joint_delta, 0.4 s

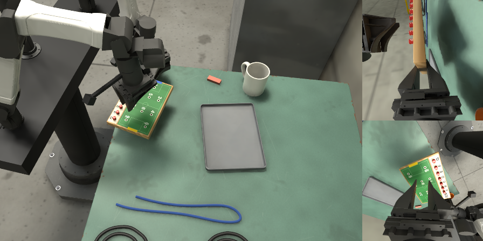R joints 14 25 78 73 84 -39, 419 -223 956, 5 11 -99, -80 60 3, 29. L joints 32 45 126 -74 64 86, 433 -67 886, 53 -84 -11, -3 10 -99, 18. Camera 704 -765 1714, -13 57 -81, 97 23 1

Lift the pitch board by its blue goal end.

R574421625434489527500 L416576357539274519490
